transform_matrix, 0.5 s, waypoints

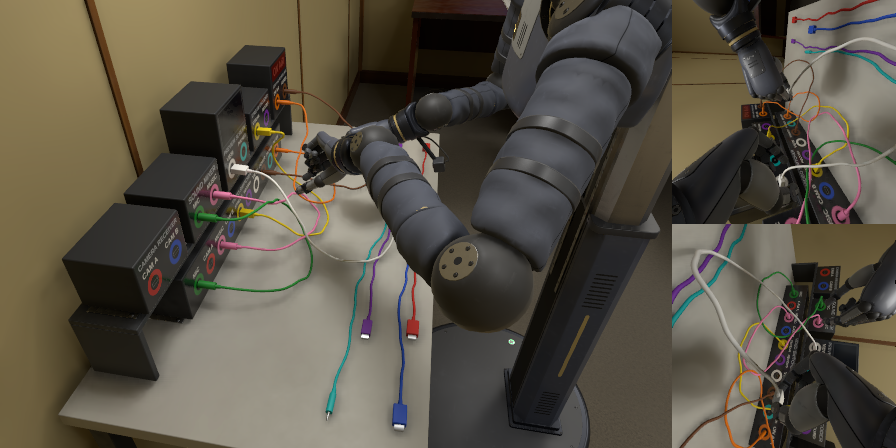R 418 -87 122, 62 -47 -63, 60 80 0, 7, tips 16 31 124, 17 61 125, 7 45 63, -10 43 56, -22 42 51. L 465 91 179, 75 -1 -66, 0 100 -1, 18, tips 15 -24 124, 16 -70 126, 6 -44 74, -10 -40 66, -21 -39 59. Base. Camera 266 829 673, 15 -78 -61, -98 -18 0
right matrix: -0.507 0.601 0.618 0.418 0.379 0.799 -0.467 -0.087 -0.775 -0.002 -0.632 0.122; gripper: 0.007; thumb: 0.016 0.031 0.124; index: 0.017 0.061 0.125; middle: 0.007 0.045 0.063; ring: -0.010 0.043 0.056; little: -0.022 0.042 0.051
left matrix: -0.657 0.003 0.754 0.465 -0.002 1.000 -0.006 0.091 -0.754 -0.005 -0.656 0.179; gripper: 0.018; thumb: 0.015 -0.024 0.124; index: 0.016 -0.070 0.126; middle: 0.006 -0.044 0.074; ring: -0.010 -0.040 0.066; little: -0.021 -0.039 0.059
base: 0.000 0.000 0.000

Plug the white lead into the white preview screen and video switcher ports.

right matrix: -0.610 0.264 0.747 0.459 0.168 0.965 -0.204 -0.083 -0.774 0.001 -0.633 0.144; gripper: 0.000; thumb: 0.019 0.051 0.117; index: 0.019 0.041 0.117; middle: 0.007 0.045 0.064; little: -0.022 0.042 0.052
left matrix: -0.657 0.003 0.754 0.465 -0.002 1.000 -0.005 0.091 -0.754 -0.005 -0.657 0.179; index: 0.015 -0.070 0.126
